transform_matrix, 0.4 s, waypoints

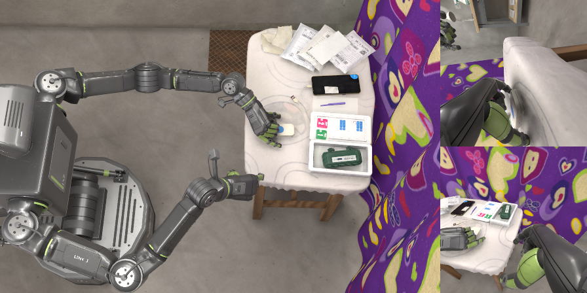R 650 -15 135, 6 55 -83, 99 -10 1, 45, tips 15 6 124, 15 87 125, 6 44 74, -10 41 66, -21 39 60. L 753 186 10, 80 2 -60, -3 100 -1, 63, tips 14 5 124, 16 -100 125, 6 -44 69, -10 -41 60, -22 -40 54. Camera 640 -531 1610, -5 38 -92, 100 4 -3
right matrix: 0.081 0.995 0.060 0.650 0.831 -0.101 0.547 -0.015 0.551 0.005 -0.835 0.135; gripper: 0.045; thumb: 0.015 0.006 0.124; index: 0.015 0.087 0.125; middle: 0.006 0.044 0.074; ring: -0.010 0.041 0.066; little: -0.021 0.039 0.060
left matrix: -0.598 -0.029 0.801 0.753 -0.027 0.999 0.016 0.186 -0.801 -0.013 -0.599 0.010; gripper: 0.063; thumb: 0.014 0.005 0.124; index: 0.016 -0.100 0.125; middle: 0.006 -0.044 0.069; ring: -0.010 -0.041 0.060; little: -0.022 -0.040 0.054

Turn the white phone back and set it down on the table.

right matrix: 0.081 0.995 0.060 0.651 0.831 -0.101 0.547 -0.015 0.551 0.005 -0.835 0.135; index: 0.015 0.088 0.125
left matrix: -0.600 -0.030 0.800 0.743 -0.029 0.999 0.016 0.186 -0.800 -0.014 -0.600 0.050; gripper: 0.036; thumb: 0.016 -0.017 0.126; index: 0.016 -0.077 0.127; middle: 0.006 -0.044 0.070; ring: -0.010 -0.041 0.061; little: -0.021 -0.040 0.056
